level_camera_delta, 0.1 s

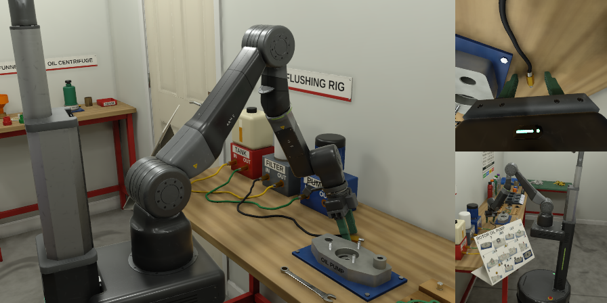R 328 633 1195, 29 94 -17, 48 1 88, 56. Base. Camera 651, -1 30 95, 100 3 0

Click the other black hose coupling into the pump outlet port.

R501503499500500500500 B500500500
